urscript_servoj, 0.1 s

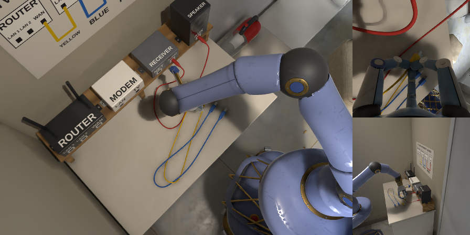R joints 19 50 34 96 116 -68 24, 541 -92 47, -5 -53 -85, -91 -32 25, 3, tips 0 -10 132, 7 4 129, -9 6 131. Torso joints 478. Camera 408 256 996, 15 -24 -96, -86 -51 -1
servoj([0.3365, 0.8792, 0.5852, 1.6801, 2.0234, -1.1842, 0.4191])
rq_move(249)
set_thumb([0.000, -0.010, 0.132])
set_index([0.007, 0.004, 0.129])
set_middle([-0.009, 0.006, 0.131])
set_torso([0.478])

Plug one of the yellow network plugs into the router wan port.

servoj([0.4648, 0.7414, 0.6987, 1.8281, 2.0591, -0.9998, 0.3386])
rq_move(255)
set_thumb([0.000, -0.007, 0.130])
set_index([0.006, 0.003, 0.129])
set_middle([-0.004, 0.002, 0.129])
